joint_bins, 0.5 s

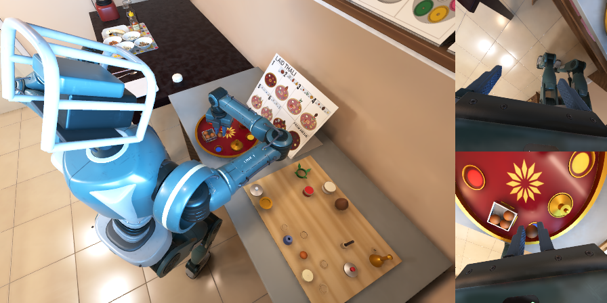R joints 84 23 -90 98 84 -89 64, 439 -47 86, 0 0 -100, 18 -98 0, 24. L joints 110 91 -80 140 -67 109 -128, 247 329 238, 0 0 -100, 0 -100 0, 110. Torso joints 338. Base. Camera -77 -417 848, 48 31 -82, 53 -85 -1

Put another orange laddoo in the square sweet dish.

122 79 121 70 123 138 113 51 128 128 128 128 128 128 128 255 128 128 128 128
